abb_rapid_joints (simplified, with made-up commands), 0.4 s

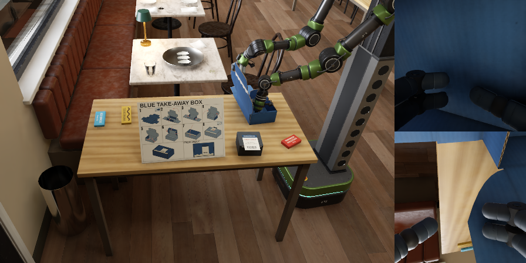R joints -9 11 81 -37 -70 -67, 648 -182 141, 51 17 -84, -10 98 14, 44, tips 0 -31 129, 12 30 131, -12 29 130. L joints -18 26 43 -17 -63 -75, 577 25 8, 3 -45 -89, 24 87 -43, 20, tips 0 18 127, 12 -19 131, -12 -19 130. Torso joints 779. Base. Camera 1266 1472 1173, -18 -74 -65, -98 21 3
T_ROB_R: MoveAbsJ [-9.0,11.2,81.5,-37.0,-70.2,-67.1], v10, fine, tool0;
T_ROB_R: g_MoveTo 44.0;
T_ROB_R: Set_thumb [0.0,-31.4,129.3];
T_ROB_R: Set_index [11.5,29.9,130.7];
T_ROB_R: Set_middle [-11.5,29.5,130.2];
T_ROB_L: MoveAbsJ [-18.3,25.6,42.6,-17.1,-63.4,-75.5], v10, fine, tool0;
T_ROB_L: g_MoveTo 20.0;
T_ROB_L: Set_thumb [0.0,17.9,126.8];
T_ROB_L: Set_index [11.5,-19.4,130.6];
T_ROB_L: Set_middle [-11.5,-19.1,130.2];
Set_torso [778.6];
Set_base [0.0,0.0,0.0];

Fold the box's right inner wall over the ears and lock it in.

T_ROB_R: MoveAbsJ [1.7,4.8,86.3,-20.9,-65.8,-82.8], v200, fine, tool0;
T_ROB_R: g_MoveTo 44.5;
T_ROB_R: Set_thumb [0.0,-30.5,129.4];
T_ROB_R: Set_index [11.5,30.3,130.4];
T_ROB_R: Set_middle [-11.5,29.8,130.4];
T_ROB_L: MoveAbsJ [-18.0,27.2,37.7,-16.6,-59.9,-75.3], v50, fine, tool0;
T_ROB_L: g_MoveTo 45.6;
T_ROB_L: Set_thumb [0.0,43.8,135.9];
T_ROB_L: Set_index [11.5,-19.7,130.1];
T_ROB_L: Set_middle [-11.5,-20.1,130.1];
Set_torso [777.5];
Set_base [0.0,0.1,0.0];
